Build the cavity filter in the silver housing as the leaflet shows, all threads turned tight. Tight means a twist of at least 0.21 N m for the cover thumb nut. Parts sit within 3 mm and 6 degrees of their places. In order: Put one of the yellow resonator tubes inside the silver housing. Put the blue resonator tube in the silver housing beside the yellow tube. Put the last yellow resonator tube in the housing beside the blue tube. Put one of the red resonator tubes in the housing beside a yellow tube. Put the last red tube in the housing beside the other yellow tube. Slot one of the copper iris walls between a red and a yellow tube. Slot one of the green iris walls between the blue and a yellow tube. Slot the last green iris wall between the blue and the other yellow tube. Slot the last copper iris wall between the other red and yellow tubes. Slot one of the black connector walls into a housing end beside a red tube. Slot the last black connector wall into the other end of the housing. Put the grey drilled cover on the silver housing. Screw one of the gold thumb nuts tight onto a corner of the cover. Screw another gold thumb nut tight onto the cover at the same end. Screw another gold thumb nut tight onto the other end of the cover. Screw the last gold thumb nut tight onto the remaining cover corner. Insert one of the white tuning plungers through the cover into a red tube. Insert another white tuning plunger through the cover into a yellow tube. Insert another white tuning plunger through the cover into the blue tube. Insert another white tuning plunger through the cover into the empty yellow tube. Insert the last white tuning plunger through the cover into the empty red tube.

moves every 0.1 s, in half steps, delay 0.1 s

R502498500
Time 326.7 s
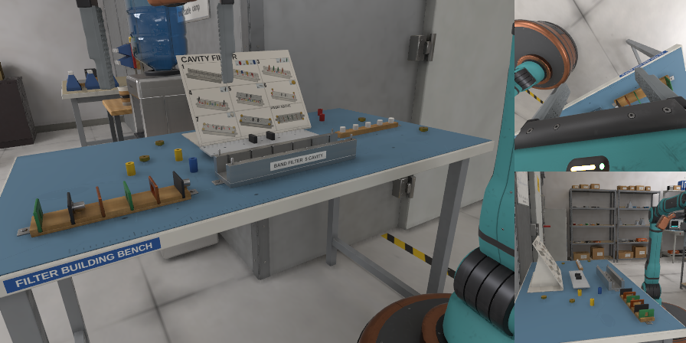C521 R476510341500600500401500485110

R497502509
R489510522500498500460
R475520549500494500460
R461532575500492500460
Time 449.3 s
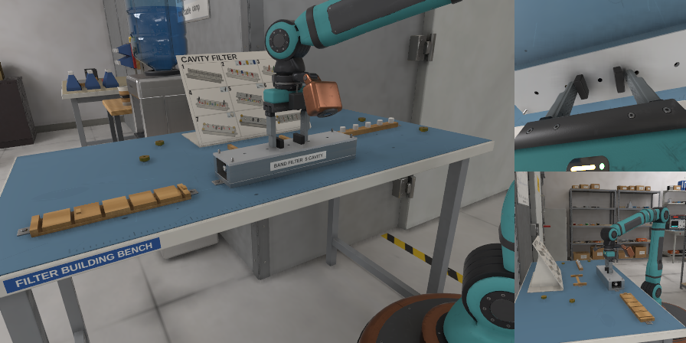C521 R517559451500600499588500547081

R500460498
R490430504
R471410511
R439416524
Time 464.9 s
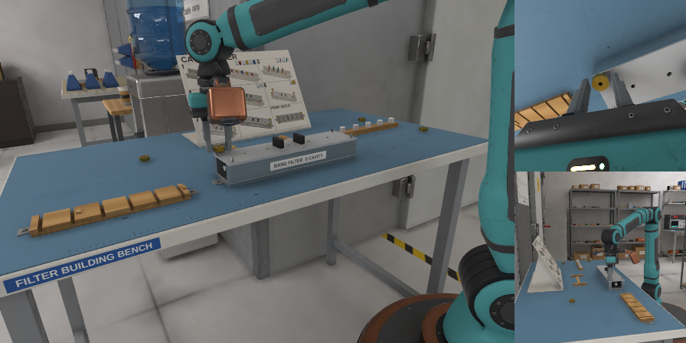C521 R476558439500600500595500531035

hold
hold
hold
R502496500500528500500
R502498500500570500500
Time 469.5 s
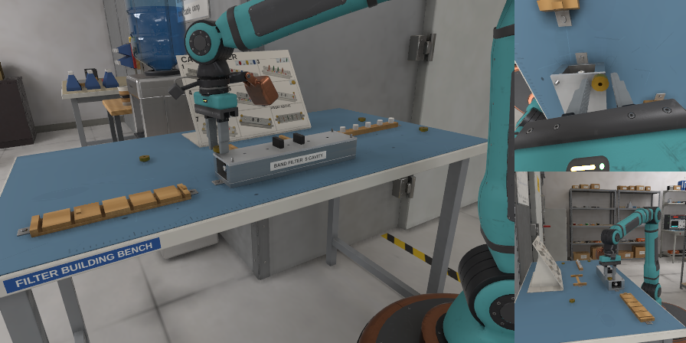C521 R476558439500600500431500572036

R502498498500376502500
R502498498500376502500
R502498498500376502500
R502498500500376502500
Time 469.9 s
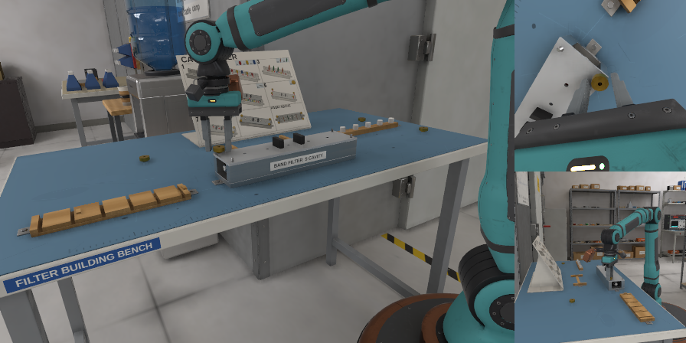C521 R476558439500600500400500503036

R504496499500376500500
R504496499500376500500
R502496498500376502500
R502498498500376502500
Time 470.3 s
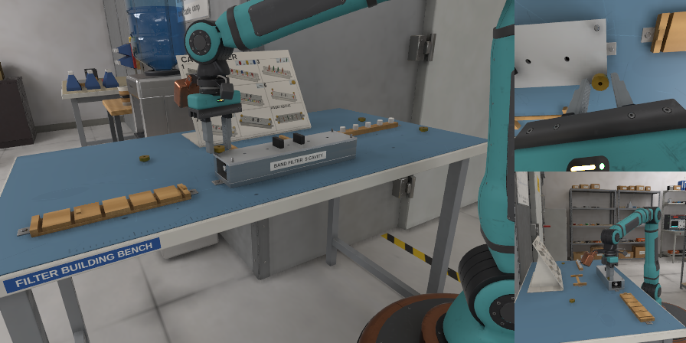C521 R476558439501600500427500431036

R502498498500376502500
R502498500500376500500
R502498500500376500500
R502496500500376500500
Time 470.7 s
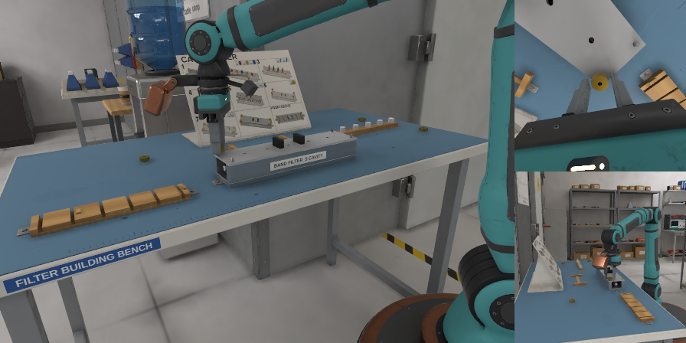C521 R476558439500600500497500400036

R504496497500376500500
R502496498498376500500
R502498498498376500500
R502498500500376500500
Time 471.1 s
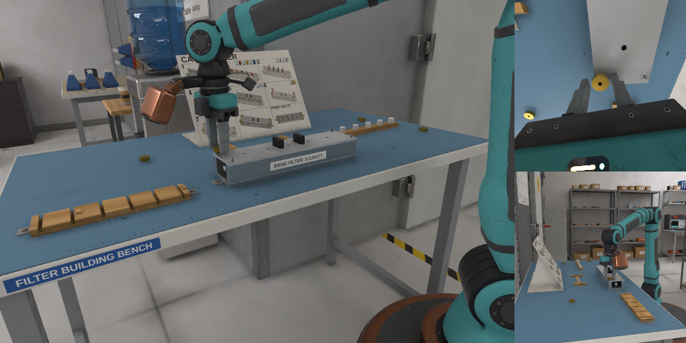C521 R476558439500600500569500427036

R502498500500376500500
R502496498500376500500
R502498498500376498500
R502498498500376500500
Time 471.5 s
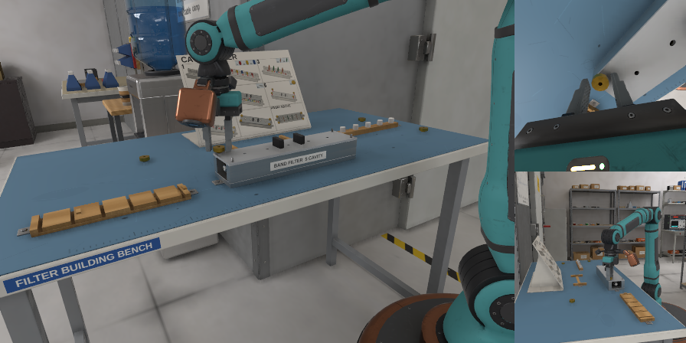C521 R476558439500600500600500497036

R502498500500386500500
R502496500500424500500
hold
hold
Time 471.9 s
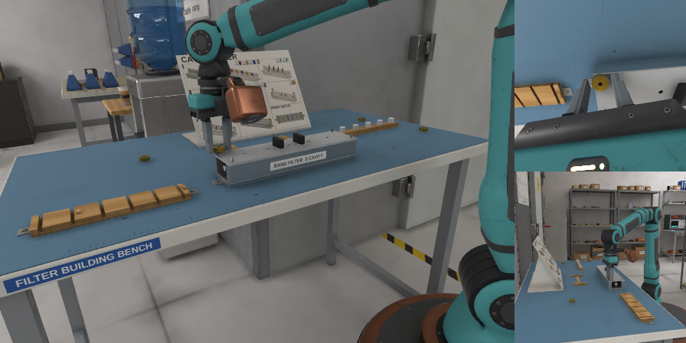C521 R476558439500600500579501562036

R502498498502500500464
hold
R504498497500500500500
hold
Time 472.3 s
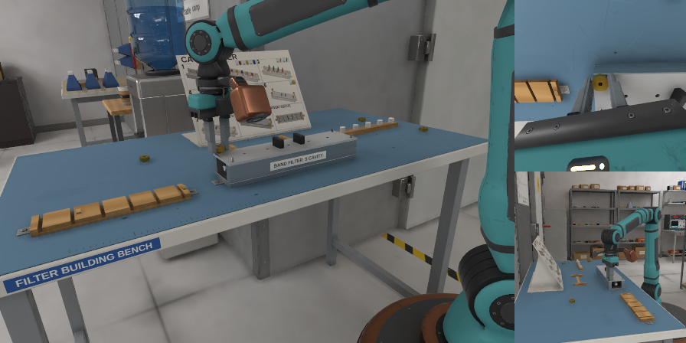C521 R476558439500600500576500565025

R502498498500510500500
R502498498500548500500
R502498498500588500500
R502498498500614500500
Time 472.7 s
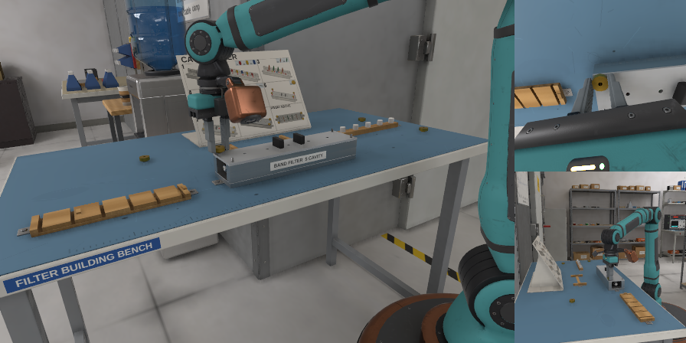C521 R476558439500600500586500551025

R502498498500622500500
R502498498500624500500
R502498498500624500500
R502498498500624500500
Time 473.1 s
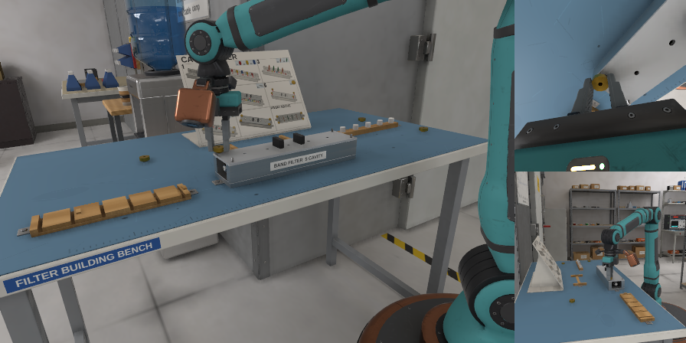C521 R476558439500600500597500477025

R502498498500624500500
R502498498500624500500
R502498498500624500500
R502498498500624502500
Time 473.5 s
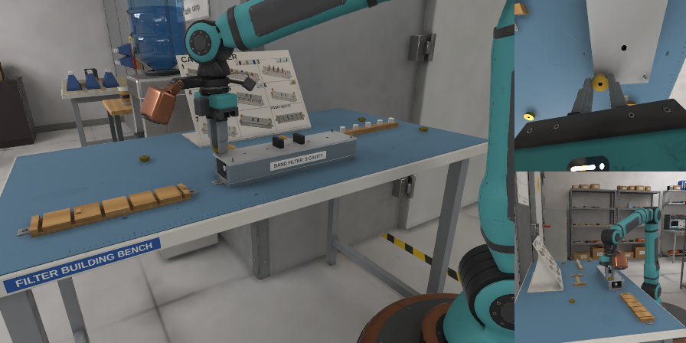C521 R476558439501600500553500415025

R502498498500624502500
R502498498500624500500
R500498498500624500500
R500498498500624500500
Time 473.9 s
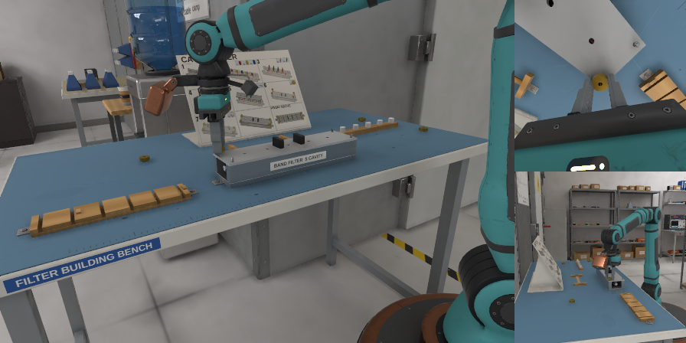C521 R476558439500600500478500403025

R500498498500624500500
R500498500502624500500
R502498500502624500500
R502498500502624500500
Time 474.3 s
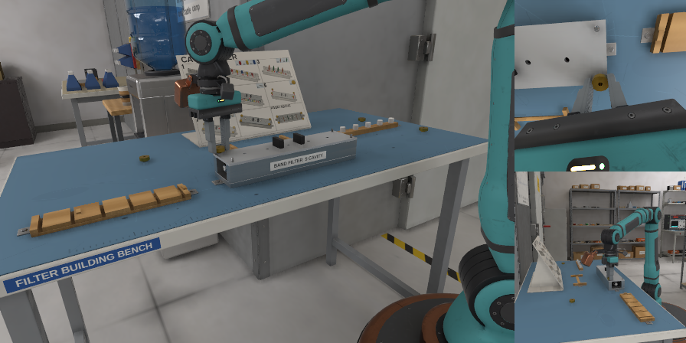C521 R476558439500600499415500447025

R502498500502624500500
R502498500502624500500
R502498500500624500500
R502498500500624500500
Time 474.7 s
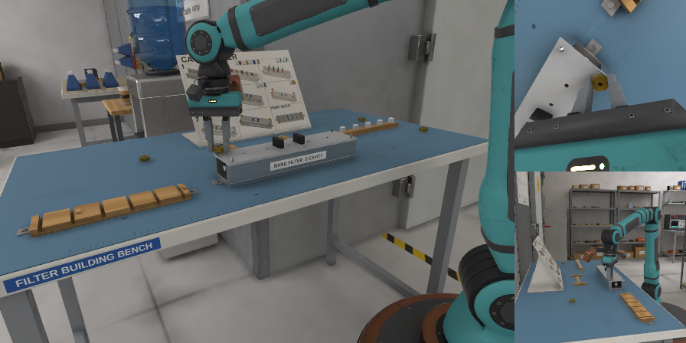C521 R476558439500600500403500522025

R502498500500624500500
R502498500500624500500
R502498500500624498500
R502498500500624498500
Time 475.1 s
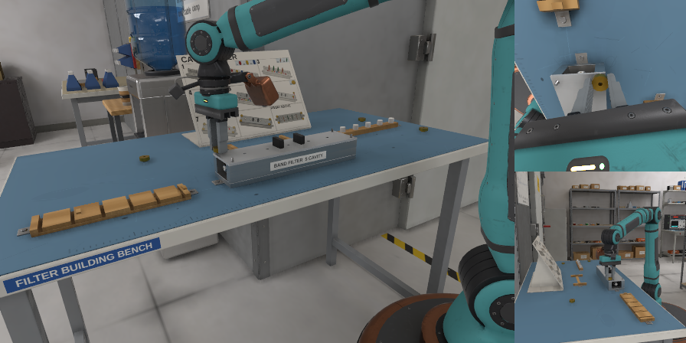C521 R476558439499600500447500585025

R502498500500614500500
R502498500500576500500
R502498500500536500500
hold
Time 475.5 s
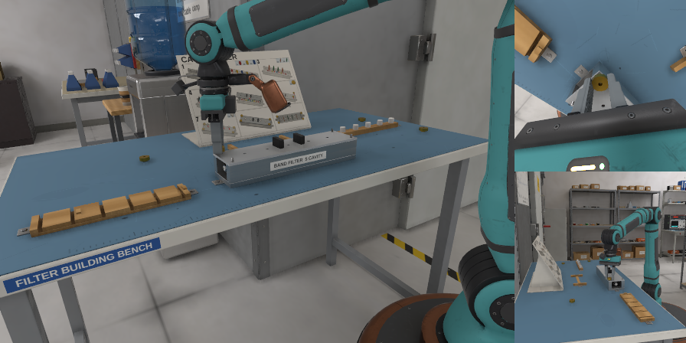C521 R476558439500600500505500600025

hold
hold
R502498498500500500511
hold
hold
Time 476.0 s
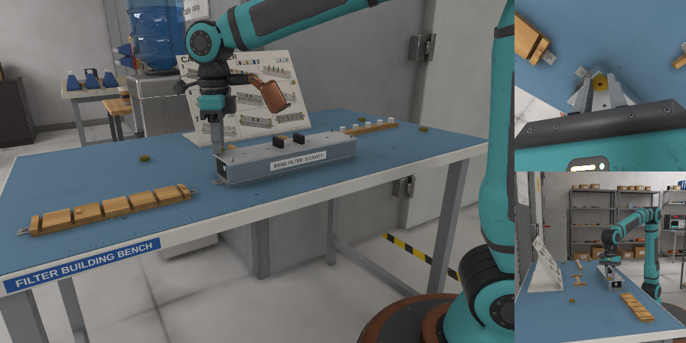C521 R476558439500600500508500600026

hold
R504496499500490500500
R504496499500452500500
R502496500500410500500
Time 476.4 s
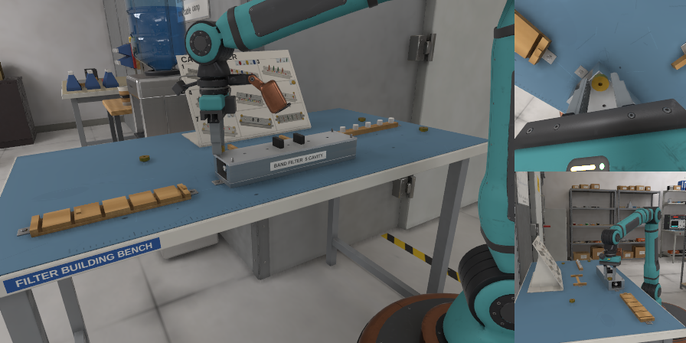C521 R476558439500600500504500600036

R502498498500384500500
R502498498500376500500
R502498498500376500500
R502496498500376500500
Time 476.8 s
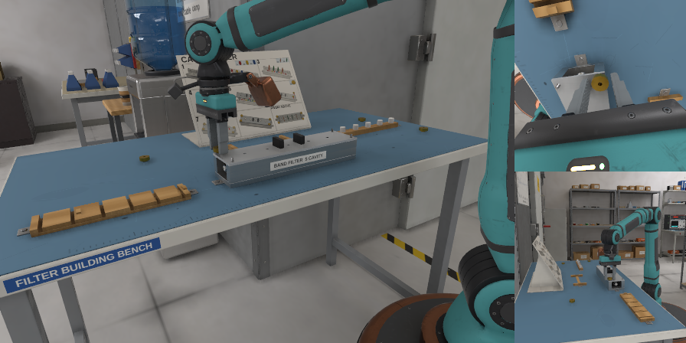C521 R476558439500600500438500579036

R502498498500376502500
R502498500500376502500
R504498499500376502500
R502496500502376502500
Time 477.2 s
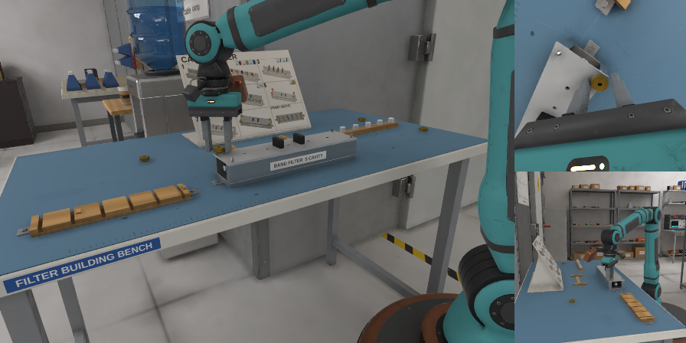C521 R476558439500600499401500512036

R502496498500376502500
R502496498500376502500
R502498498500376500500
R504498499500376500500
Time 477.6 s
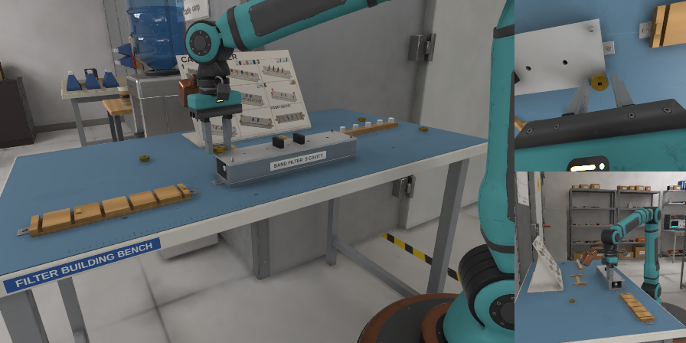C521 R476558439500600500421500438036

R502498500500376500500
R502496500500376502500
R502496498500376502500
R504496497500376500500
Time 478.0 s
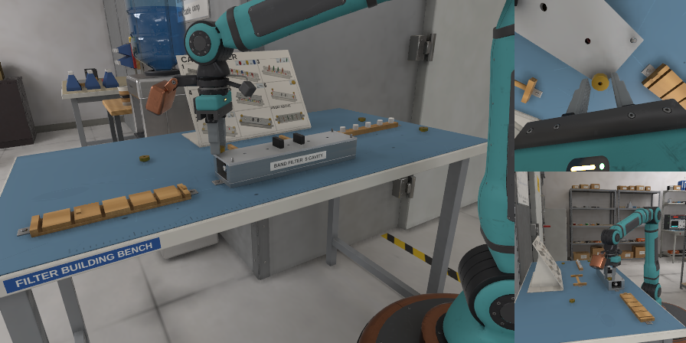C521 R476558439500600500488500401036

R502498498500376500500
R502498500498376500500
R502498500498376500500
R502498500500376500500
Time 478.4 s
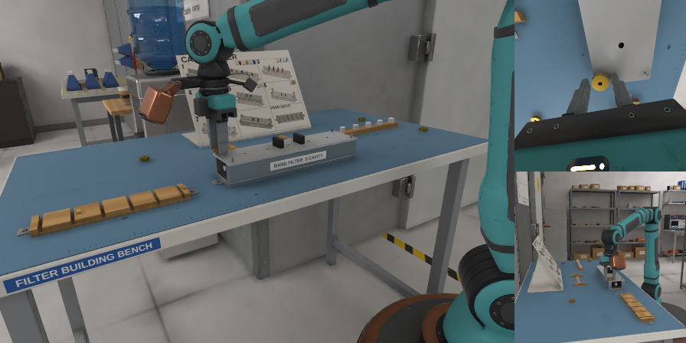C521 R476558439500600500562500421036

R502498498500376500500
R502496498500376500500
R502496498500376500500
R502496500500376500500
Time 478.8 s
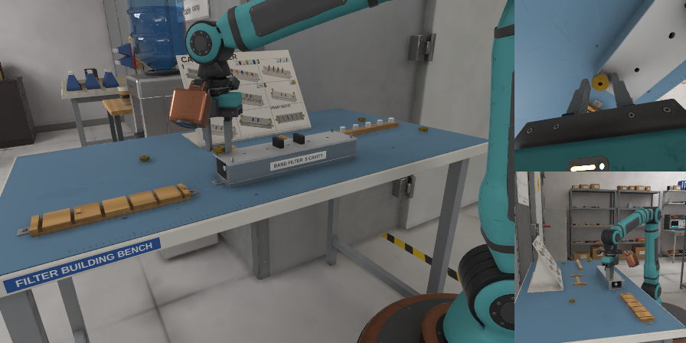C521 R476558439500600500599500488036

R502498500500376498500
R502498500500386498500
R502498498500424500500
R502498498500464500500
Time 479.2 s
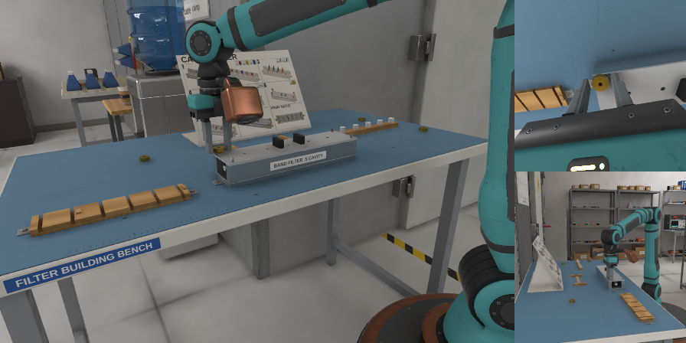C521 R476558439500600500581500559036

hold
R502498498502500500464
hold
hold
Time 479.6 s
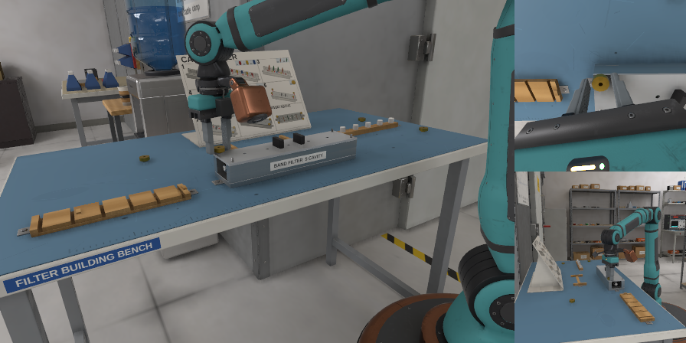C521 R476558439500600500576500566026

R502496498
R502496498500510500500
R502496498500548500500
R502496498500588500500
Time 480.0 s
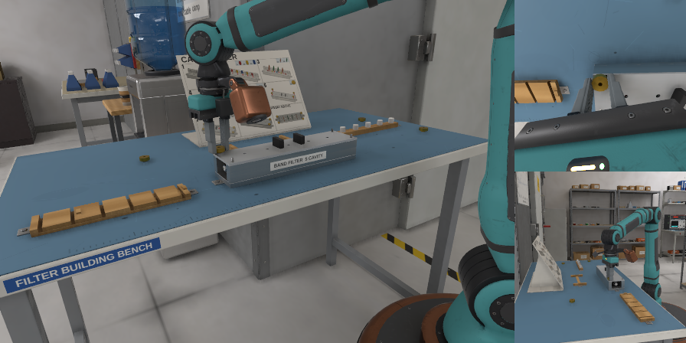C521 R476558439500600500578500562025

R502496498500616500500
R502496498500624500500
R502496498500624500500
R502496498500624500500
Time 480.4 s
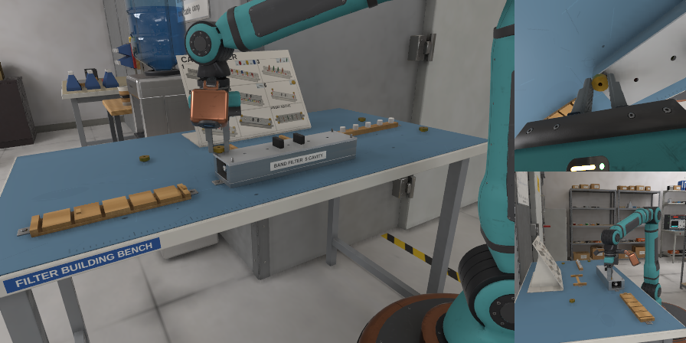C521 R476558439500600500600500497025

R502496498500624500500
R502496498500626500500
R502496498500626500500
R502496498500626500500
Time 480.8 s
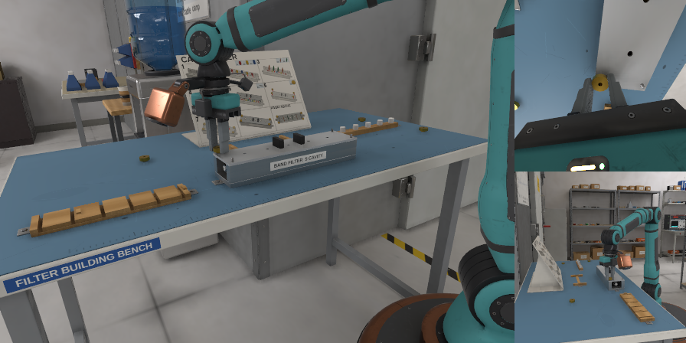C521 R476558439500600500569500427025

R502496498500624500500
R502496498500624500500
R502496498500624500500
R502496498500624500500
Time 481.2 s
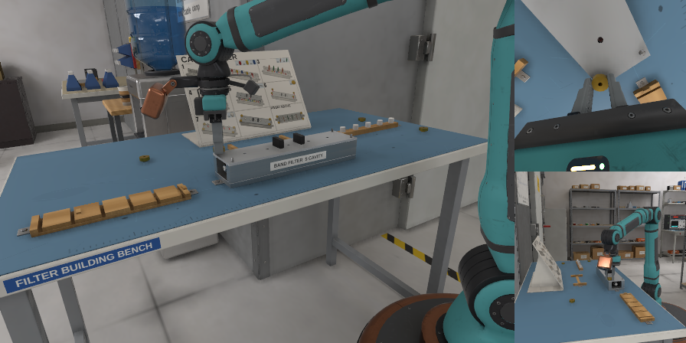C521 R476559439500600500497500400025

R502496498500624500500
R502496498500624500500
R502496498500624500500
R502496500500624500500
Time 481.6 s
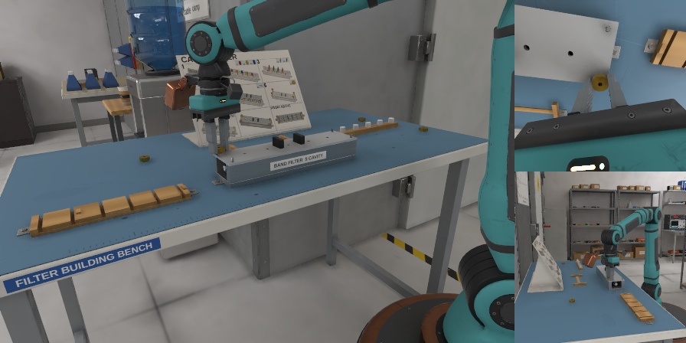C521 R476559439500600500427500431025

R502496500500626500500
R502496500500626500500
R502496500500624500500
R502496500500624500500
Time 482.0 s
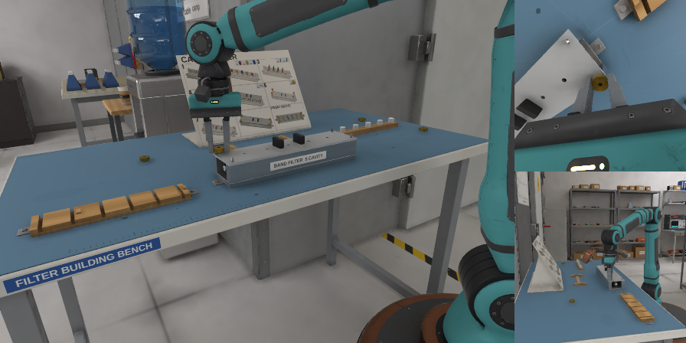C521 R476559439500600500400500503025

R502496500500624500500
R502496500500624500500
R502496500500624500500
R502496500500624500500
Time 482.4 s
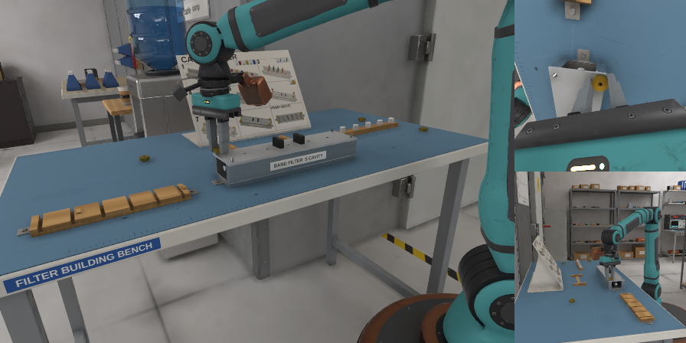C521 R476559439500600500431500573025

R502496500500624500500
R502496500500614500500
R502496498500576500500
R502496498500536500500
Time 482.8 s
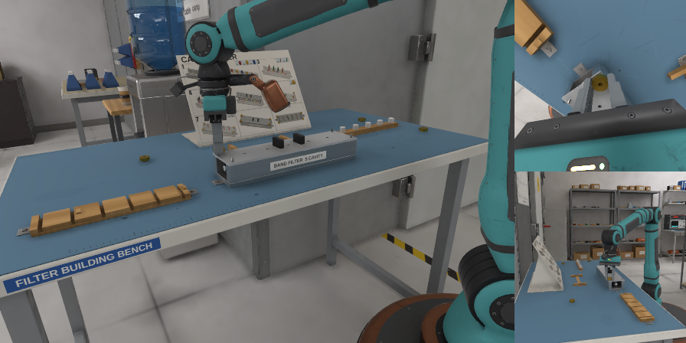C521 R476559439500600500499500600025

hold
hold
hold
R502496500500500500511
hold
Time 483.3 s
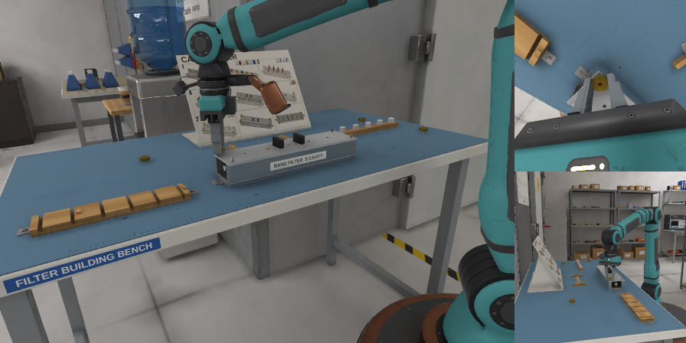C521 R476559439500600500508500600025

hold
hold
R502498498500490500500
R502498498500452500500
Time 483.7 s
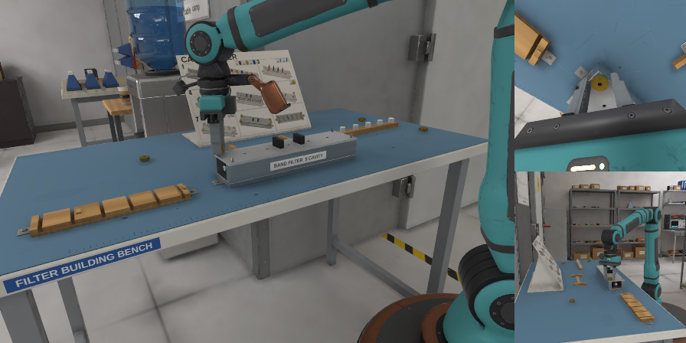C521 R476558439500600500507500600036

R502498498500412500500
R504498497500384500500
R504496499500376500500
R502496500500376500500
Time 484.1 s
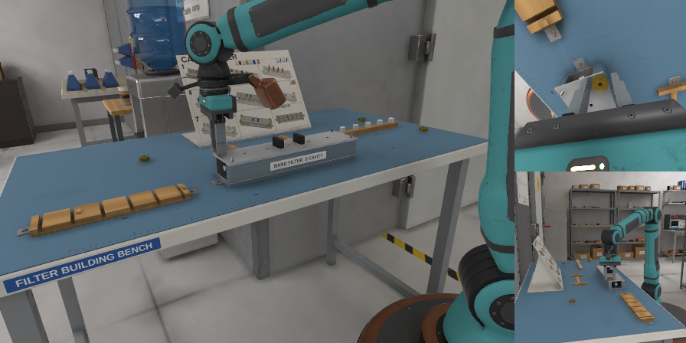C521 R476559439500600500455500589036

R502496500500376500500
R502498498500376500500
R502498498500376502500
R502498498500376502500
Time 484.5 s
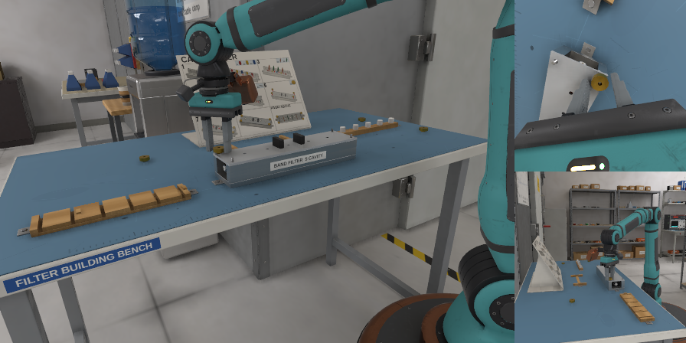C521 R476558439501600499405501531036

R502498498500376502500
R504496497500376502500
R502496500500376502500
R502496500500376502500
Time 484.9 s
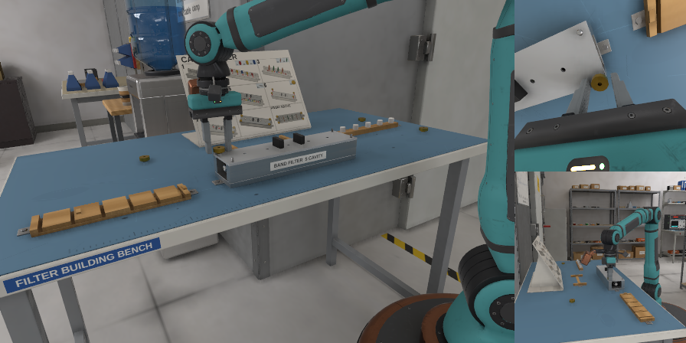C521 R476559439500600499411500455036

R502498500500376502500
R504498497500376500500
R504498497500376500500
R502496498500376500500
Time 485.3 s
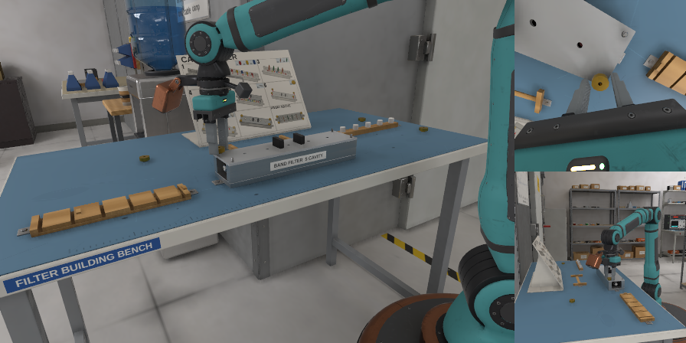C521 R476559439500600500469500405036

R502498500500376502500
R502498500500376500500
R502498500500376500500
R502496498500376500500
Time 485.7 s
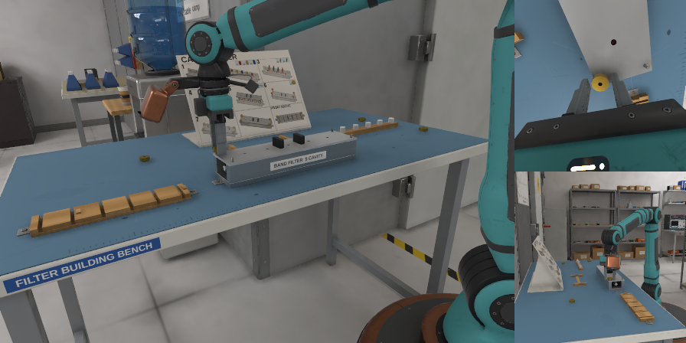C521 R476559439500600500545500411036

R502496498498376500500
R502496498498376500500
R502498500500386500500
R502498500500424500500
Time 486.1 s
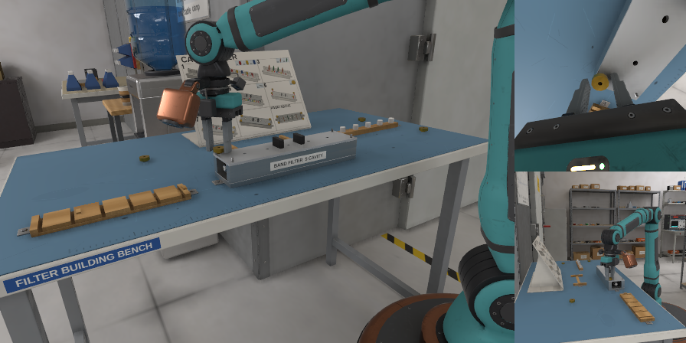C521 R476558439500600500595500469036

R502498500500464500500
hold
R502498498500500498464
hold
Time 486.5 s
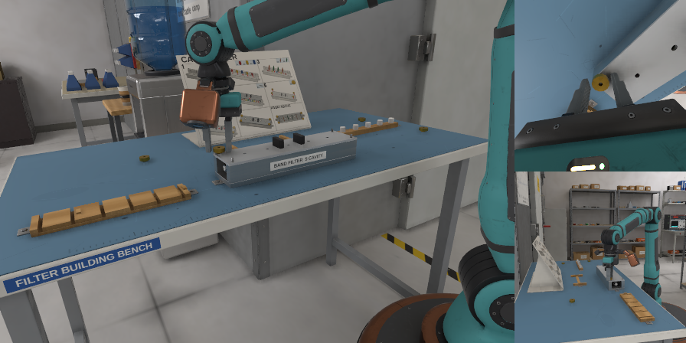C521 R476559439500600500600500493036

hold
hold
R502496498500510500500
R502496498500550500500
R502496498500592500500
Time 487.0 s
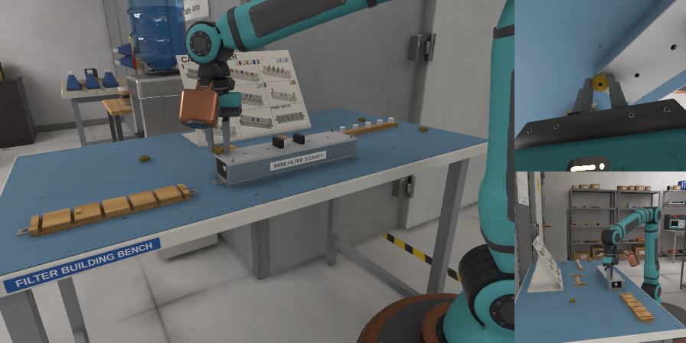C521 R476559439500600500600500491025

R502496498500620500500
R502496498500626500500
R502496498500628500500
R502496498500628500500
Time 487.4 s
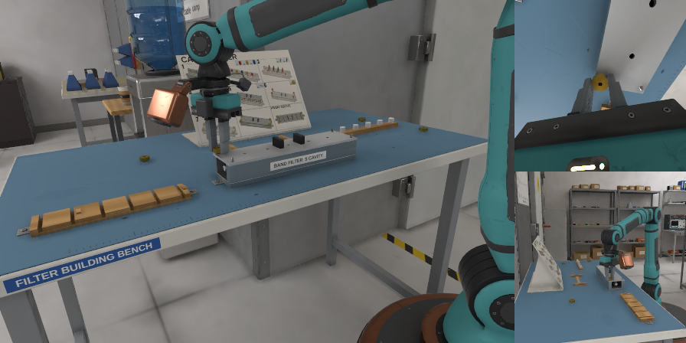C521 R476559439500600500574500433025

R502496498500628500500
R502496498500628500500
R502496498500630500500
R502496498500630500500
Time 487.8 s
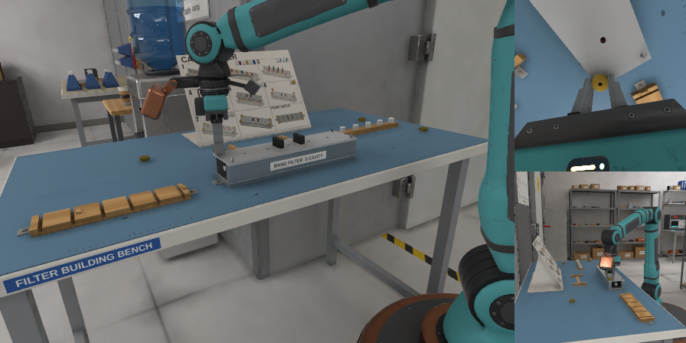C521 R476559439500600500503500400025

R502496498500628500500
R502496498500628500500
R502496498500628500500
R502496500500628500500
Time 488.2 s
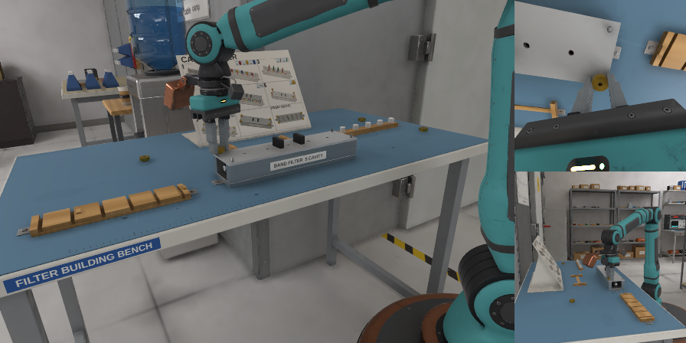C521 R476559439500600500429500429025

R502496500500628500500
R502496500500628500500
R502496500500628500500
R502496500500618500500
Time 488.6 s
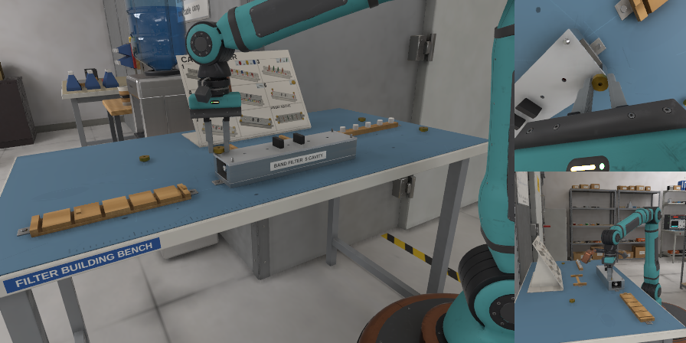C521 R476559439500600500400500503025

R502496500500580500500
hold
hold
hold
